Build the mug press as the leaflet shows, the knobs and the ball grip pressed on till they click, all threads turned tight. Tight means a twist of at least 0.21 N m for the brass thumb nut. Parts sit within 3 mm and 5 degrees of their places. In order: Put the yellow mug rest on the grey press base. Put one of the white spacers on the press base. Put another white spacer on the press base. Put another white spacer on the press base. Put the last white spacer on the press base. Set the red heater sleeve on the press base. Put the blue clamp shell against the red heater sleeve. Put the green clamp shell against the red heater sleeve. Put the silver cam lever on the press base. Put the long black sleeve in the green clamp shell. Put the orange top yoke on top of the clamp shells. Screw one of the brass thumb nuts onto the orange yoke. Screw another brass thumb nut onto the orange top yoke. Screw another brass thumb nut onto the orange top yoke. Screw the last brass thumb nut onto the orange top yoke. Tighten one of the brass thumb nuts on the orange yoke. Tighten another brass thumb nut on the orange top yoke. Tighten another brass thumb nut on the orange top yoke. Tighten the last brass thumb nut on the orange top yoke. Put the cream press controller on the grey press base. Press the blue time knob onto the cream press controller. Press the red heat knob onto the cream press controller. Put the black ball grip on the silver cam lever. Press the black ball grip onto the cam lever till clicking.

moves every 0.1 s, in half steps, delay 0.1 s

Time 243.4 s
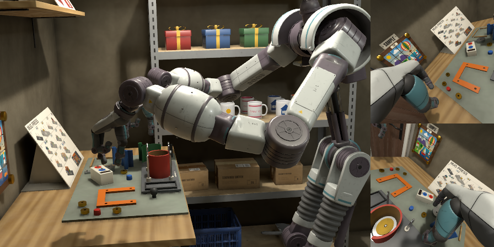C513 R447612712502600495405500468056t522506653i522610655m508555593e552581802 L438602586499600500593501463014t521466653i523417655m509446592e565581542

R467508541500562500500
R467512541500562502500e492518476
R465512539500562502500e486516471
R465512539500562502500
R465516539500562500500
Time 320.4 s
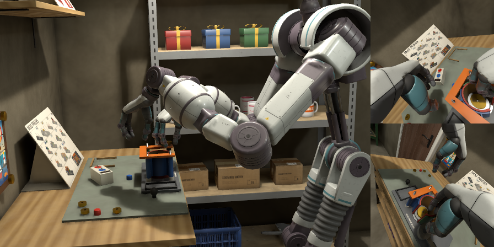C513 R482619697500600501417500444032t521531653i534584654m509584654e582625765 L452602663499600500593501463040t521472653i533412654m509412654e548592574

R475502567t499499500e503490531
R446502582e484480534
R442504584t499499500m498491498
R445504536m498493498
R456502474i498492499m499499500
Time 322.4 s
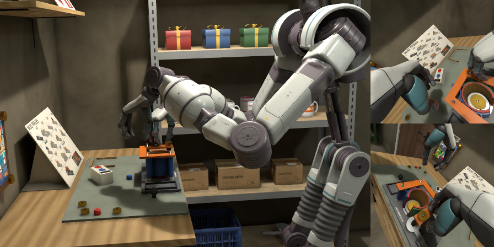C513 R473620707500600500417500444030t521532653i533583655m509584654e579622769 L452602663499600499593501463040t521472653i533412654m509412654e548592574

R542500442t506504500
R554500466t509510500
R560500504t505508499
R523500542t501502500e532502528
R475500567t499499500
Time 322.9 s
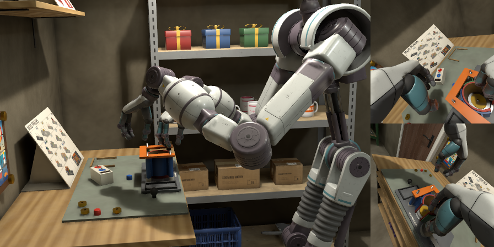C513 R486619698500600501417500444030t523533653i533584655m509584655e586625767 L452602662499600500593501463040t521472653i533412654m509412654e548592574

R444502582
R442504582m499491498
R446504534m500493498
R456500474i499492499m500499500
R487498441i500498500
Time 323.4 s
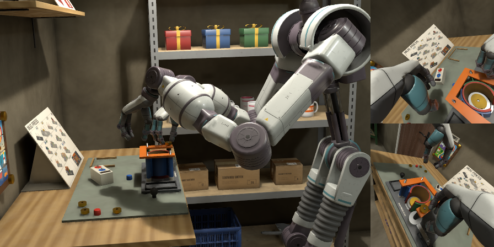C513 R476620713500600500417500444031t522532653i534585655m509583654e583621774 L452602663499600500593501463040t521472653i533412654m509412654e548593574

R520498438
R536500441i500501500m500501500e513518470
R542500442t506504500e515518468
R554500466t509511499e535516487
R560500504e548510516
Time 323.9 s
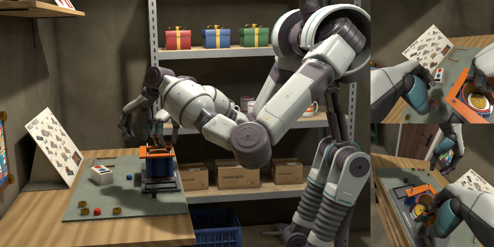C513 R479619699500600500417500444037t519526654i534584655m509584655e581624766 L452602663499600500593501463040t521472653i533412654m509412654e548592574

R524502540t501502500e531498532
R476502559t499499500e501490531
R457500542497500504500
R467504515497500506500m499492498
R486504498m499492498
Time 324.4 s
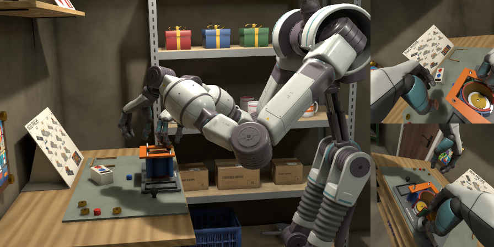C513 R481620705498600499418498443032t522532653i534584655m509587655e586624770 L452602662499600500593501463040t521472653i533412654m509412654e548592574

Rm500498499
R500498498
Rm500502500
hold
hold
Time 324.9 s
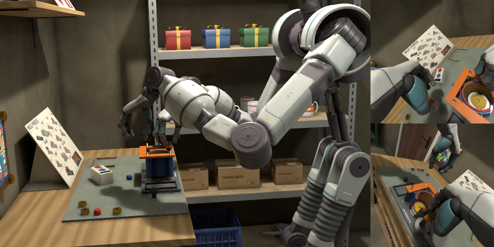C513 R480620704497600499418497443031t522532653i534584655m509583654e586624770 L452602663499600500593501463040t521472653i533412654m509412654e548592574

R498500500
hold
hold
hold
R498478502t499498500i500501500m500501500 L492498464500492500500
R491454503500502500500 L484496426500484500500
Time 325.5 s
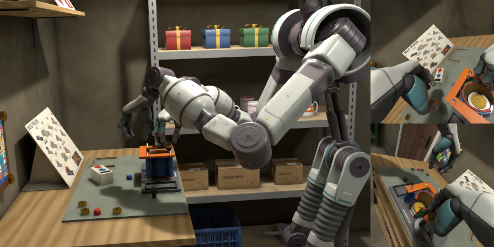C513 R480619705497600499418497443032t522532653i534584655m509584654e585624770 L451602661499600500594501465040t521472653i533412654m509412654e548592573

R476426508500504498500 L477500393500478500500
R461420514501508496500 L475512382500474500500
R443436523503510496500 L473524378500474500500
R441468525503512494500 L473534380500474500500
R461490518 L474546384500474500500e538500456
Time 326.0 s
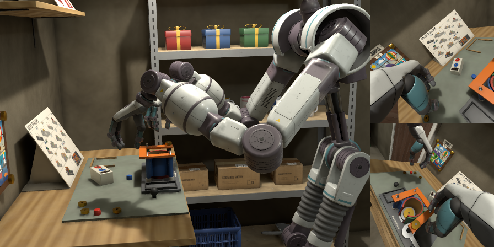C513 R471603708499600500414499448034t521530653i534585655m509585654e571618770 L446605634499600500599501483040t521472653i533412654m509412654e554592563

L475554391500476500500e537502461
R500500500 L478566397500478500500e537508470
L483582408498480500500e536516480
L486600427498484502500
L487608443498488502500
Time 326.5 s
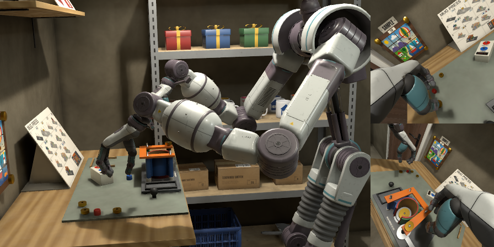C513 R468603709500600500413500450034t521530653i534585655m509585654e567616769 L440624606500600500600500505040t521472653i533412654m509412654e566595554

R498500502 L493602466500492502500
L496584485
L499550496
L500520500
hold
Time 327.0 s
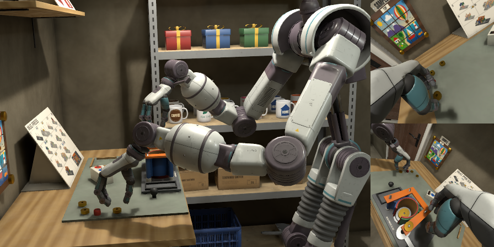C513 R467602710500600500413500450034t521530653i534585655m509585654e567616769 L438642601499600500600501508040t521472653i533412654m509412654e570599556

hold
hold
hold
L500514500
L502530502498500498500
L502538502
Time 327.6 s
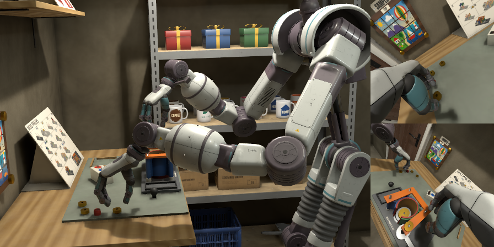C513 R467602710500600500413500450034t521530653i534585655m509585654e567616769 L438642602499600500600501508040t521472653i533412654m509412654e570600556

L500530502
R500500500 L500520498
hold
hold
hold
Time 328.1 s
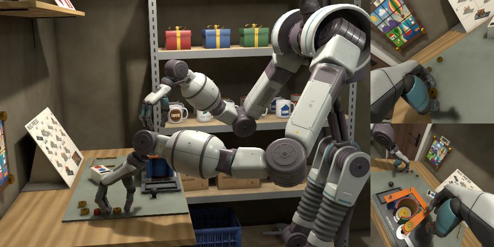C513 R468603710500600500413500450034t521530653i534585655m509585654e567616769 L439649602500600499600500508040t521472653i533412654m509412654e571601558

Lt500498500m500502500
Lt500495500i500504500m500505500
hold
Lt500496500m500505500
Lt500497500i500504500m500505500
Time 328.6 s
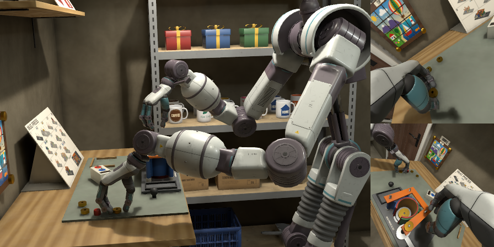C513 R468603710500600500413500450034t521530653i534585655m509585654e567616769 L439649602500600499600500508031t521467653i533416654m509417654e571601558

Lt500497500m500505500
Lt500497500i500504500m500505500
Lt500497500i500504500m500505500
Lt500500501i500504500m499500500
Lt500501500i500504500m500499500
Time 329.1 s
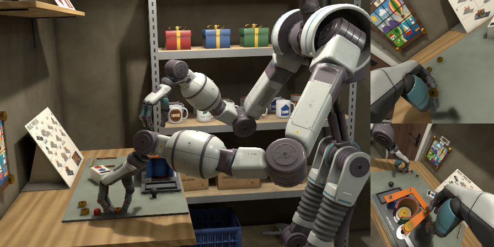C513 R468603710500600500413500450034t521530653i534585655m509585654e567616769 L439649602500600499600500508023t521465653i533420654m509423655e571601558

Lt500497499i500499500m500502499
Lt501494499i500500499m500504499
L500496502t501495499i500499500m500503499
L502472502i500501500
L503442507500502500500t500496499i500502500e493482483
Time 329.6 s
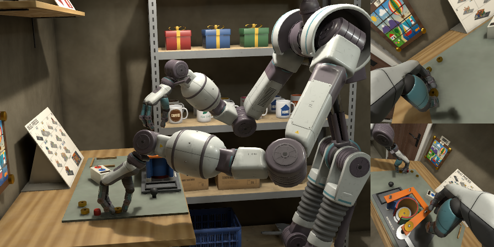C513 R468603710500600500413500450034t521530653i534585655m509585654e567616769 L439648602500600499600500508022t522464653i534420655m509423654e571601558

L514410525500510500500m500503499e490472476
L529396547500520500500t500495499i499503499e490472476
L545398572500530500500e493476479
L556416588500538498500t500494499m500504499
L564434602502544498500
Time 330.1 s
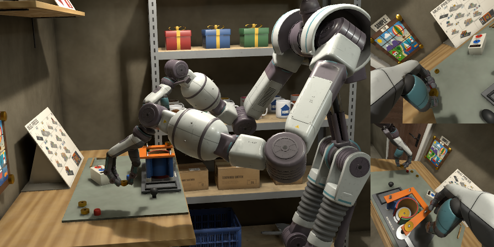C513 R468603710500600500413500450034t521530653i534585655m509585654e567616769 L448624615499600498599501488021t522464653i533421654m509424654e569595552

L566444606502548498500t500493498i500503499
L571460611502550498500
L572466615500550498500
L574474618500550498500
L574480618502550498500
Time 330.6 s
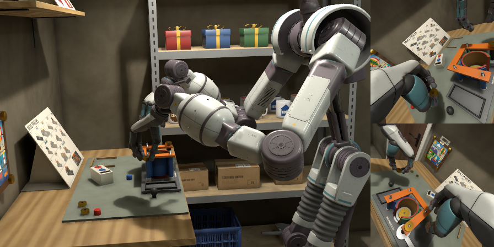C513 R468603710500600500413500450034t521530653i534585655m509585654e567616769 L464614640498600498588501452021t522464653i534421654m510424655e567594552

L574488618502550498500
L571494613502550498500
L559498597500542498500
L545504572500532498500
L526506541502518498500
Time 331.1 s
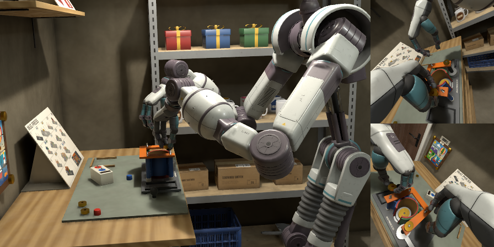C513 R468603710500600500413500450034t521530653i534585655m509585654e567616769 L481612669498600499560500420021t522464653i534421654m510424655e560596561

hold
hold
hold
L498504502
L496508501
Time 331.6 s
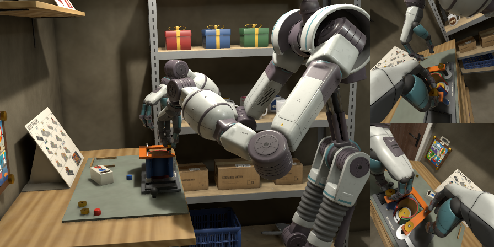C513 R468603710500600500413500450034t521530653i534585655m509585654e567616769 L483613671499600500558501418021t522464653i534421654m510424655e560596562

L496510501
L498510500
L500512500
L500514498
L500516498
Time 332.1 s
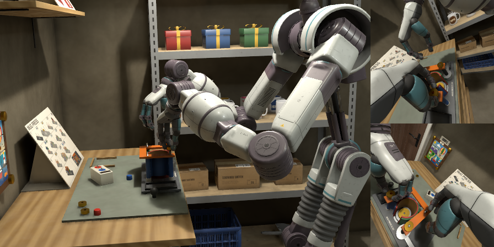C513 R468603710500600500413500450034t521530653i534585655m509585654e567616769 L482616671499600500558501418021t522464653i534421654m510424655e561597562

L500518500t499494499
L500512500
hold
L500500500
hold
L500500502t500495499i500502500m499503499
L494500513t500498500i500501500m500501500
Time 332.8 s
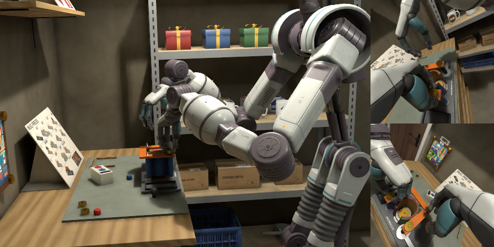C513 R468603710500600500413500450034t521530653i534585655m509585654e567616769 L482618671499600500558501418021t521464653i534421654m509424655e562598562

L482500521t500501500i500499500m500499500
L464500508
L450502484t500495499i500498500m500498500
L467500454t500493499i500498500m500498500
L504500440t500497499i500496500m500496500
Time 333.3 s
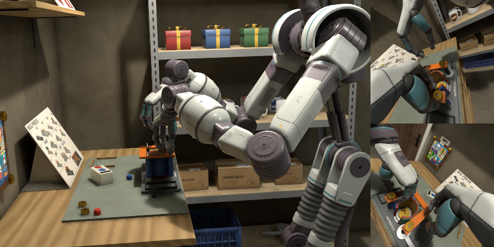C513 R468603710500600500413500450034t521530653i534585655m509585654e567616769 L477618671499600500558501418028t521471654i534420654m509423655e559597565

L545500473m500493500
L567500523i500498500
L578500555
L581502562i501510499m500499500
L533502556498504498500i500507499
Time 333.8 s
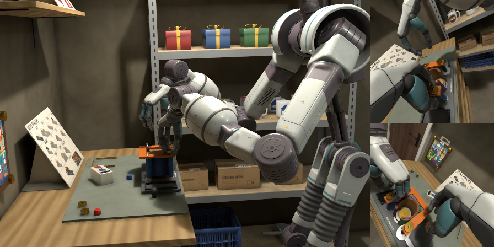C513 R467603710500600500413500450034t521530653i534585655m509585654e567616769 L487618671498600500558502419036t521468653i534414655m509409656e565600561

L474500544i500502500m500507498
L441500513i500499500m500502499
L438502480
L441502462m500499500
L441500454
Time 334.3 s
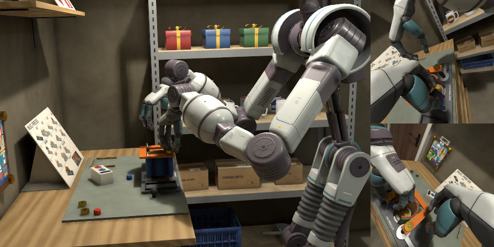C513 R468603710500600500413500450034t521530653i534585655m509585654e567616769 L481618675500600500557500418037t530474654i534417654m509417654e559598566

L465502442t489489498e508480465
L500502439t495491498e529484448
L540502476t499498500
L568498528t502501500
L582500554t502501501
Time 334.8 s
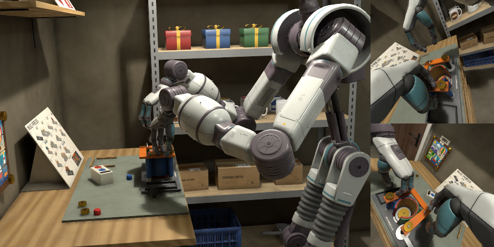C513 R467603709500600500413500450034t521530653i534585655m509585654e567616769 L479618665499600500558501418032t519467653i533412655m509416654e563596559

L582502558i500509499
L532502554i500506499m500506499
L472500544i500501500m500508499
L439500512m500502500
L438502480
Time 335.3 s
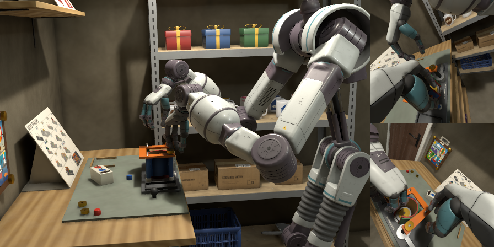C513 R468602709500600500413500450034t521530653i534585655m509585654e567616769 L486618678499600500557501418030t521468653i534417654m509417654e560599566

L441502462m500499500
L441500454t492497499
L463502441t489489498
L502504439t494490498
L540502476t499498499
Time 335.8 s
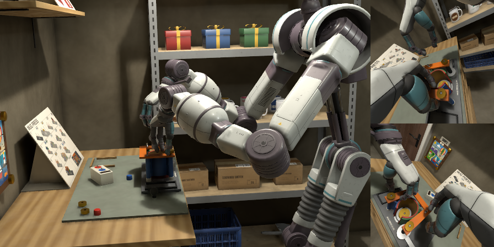C513 R467603710500600500413500450034t521530653i534585655m509585654e567616769 L475619667499600500557500418031t520468653i534417654m509416654e561595560

L566498527t502501500
L580498554
L582502558
L532500554i500505499
L474500544i500501500m500507498
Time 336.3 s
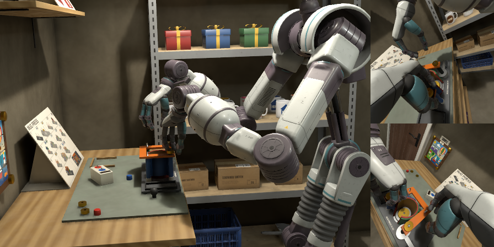C513 R467603710500600500413500450034t521530653i534585655m509585654e567616769 L491619674499600500557501418032t521467653i534416655m509414655e564600563

L441500513m500502500
L438502480
L441502462m500499500
L441500454t492497500
L463502441t488489499
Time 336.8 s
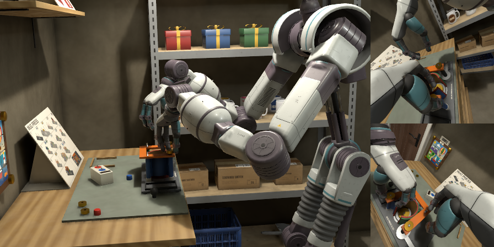C513 R468603710500600500413500450034t521530653i534585655m509585654e567616769 L480619674500600499557500418040t531477654i534417655m509417654e559598566

L500502439t493489498
L542502477t499498499
L568498528t502501500
L582498554
L580502558
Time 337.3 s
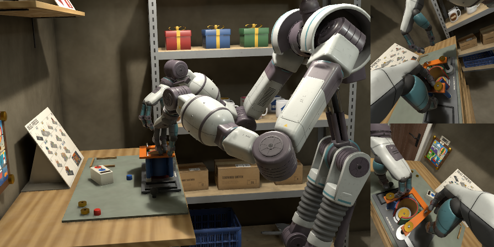C513 R467603709500600500413500450034t521530653i534585655m509585654e567616769 L483619668499600500558501418034t520467653i534410656m509415654e564598560

L530500554i500505499m500506499
L474500544i500501500m500507499
L441500513m500502500
L438502480i500499500
L441500462m500499500
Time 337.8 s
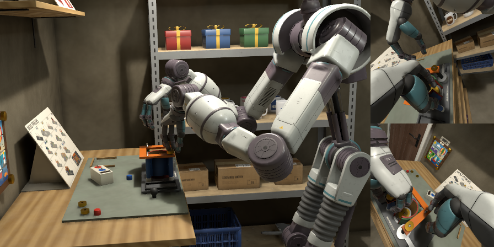C513 R468602710500600500413500450034t521530653i534585655m509585654e567616769 L485619677499600500557500418030t521468653i534417655m509417654e560599567

L441500454t492496499
L463502441t489489498
L500502439t494490498
L542502477t499498500
L563498525t501501501
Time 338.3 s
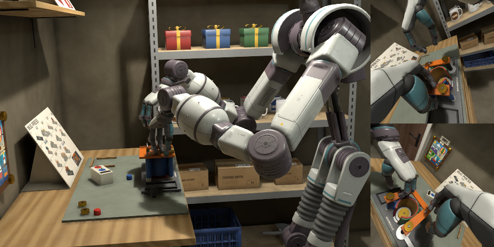C513 R467603710500600500413500450034t521530653i534585655m509585654e567616769 L476619664499600500557500418030t519466653i534416655m509416655e563596559

L545500544504500503500t502502501
L520504538506500503500i500508499
Lt501500500i499506499
L497500506i500502500
hold
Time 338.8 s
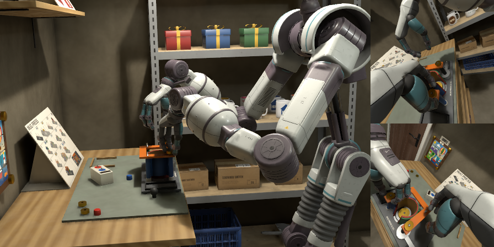C513 R468603710500600500413500450034t521530653i534585655m509585654e567616769 L483619671497600502558504418031t521468653i534417655m509416655e564599561

Li500499500
hold
hold
R498494524e503500509 L493478495500498500500t500503500i500497500m500497500
R496492550e507496521 L482456487500494500500t500505500i500495500m500496500
